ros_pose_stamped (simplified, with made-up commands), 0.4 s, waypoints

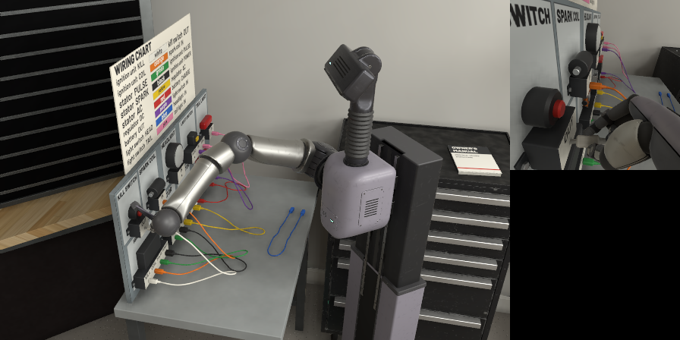R 581 -205 241, 44 -55 -71, -78 -63 0, 0, tips 1 34 101, 15 48 105, 5 37 53, -9 37 47. Base. Camera 809 1054 1122, -35 -80 -49, -91 40 -1
pose: {position: {x: 0.5811, y: -0.2045, z: 0.2408}, orientation: {x: 0.834, y: -0.399, z: 0.344, w: 0.166}}
gripper: {position: 0.0000}
thumb: {thumb_x: 0.0010, thumb_y: 0.0344, thumb_z: 0.1012}
index: {index_x: 0.0147, index_y: 0.0479, index_z: 0.1054}
middle: {middle_x: 0.0055, middle_y: 0.0373, middle_z: 0.0527}
ring: {ring_x: -0.0091, ring_y: 0.0367, ring_z: 0.0467}
base: {forward: 0.0000, left: 0.0000, turn_left: 0.000}

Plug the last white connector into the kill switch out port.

pose: {position: {x: 0.5873, y: -0.2012, z: 0.2354}, orientation: {x: 0.837, y: -0.395, z: 0.343, w: 0.161}}
gripper: {position: 0.0002}
thumb: {thumb_x: 0.0167, thumb_y: 0.0635, thumb_z: 0.0851}
index: {index_x: 0.0207, index_y: 0.0123, index_z: 0.0813}
ring: {ring_x: -0.0091, ring_y: 0.0367, ring_z: 0.0466}
base: {forward: 0.0001, left: 0.0000, turn_left: 0.000}
